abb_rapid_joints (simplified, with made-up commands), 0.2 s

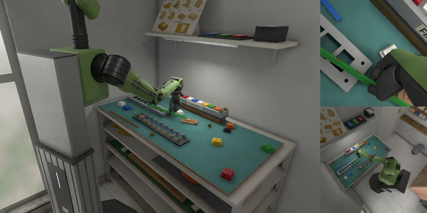R joints 50 0 48 -96 9, 610 -148 877, -57 9 -82, 81 -12 -57, 1, tips 16 40 122, 23 56 124, 7 56 124, -10 43 56. Torso joints 742. Base. Camera -547 -747 1483, 79 47 -40, 51 -86 1
MoveAbsJ [49.9,-0.2,47.9,-95.8,8.8], v10, fine, tool0;
g_MoveTo 0.7;
Set_thumb [15.6,40.2,122.2];
Set_index [22.5,55.9,124.5];
Set_middle [6.9,55.9,123.6];
Set_ring [-9.9,42.6,56.0];
Set_torso [741.6];
Set_base [0.0,0.0,0.0];

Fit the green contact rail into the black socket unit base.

MoveAbsJ [49.8,-0.2,48.0,-95.8,8.8], v10, fine, tool0;
g_MoveTo 0.0;
Set_thumb [17.3,57.4,115.3];
Set_index [21.6,45.0,120.4];
Set_middle [4.9,45.9,119.5];
Set_ring [-9.9,42.4,56.1];
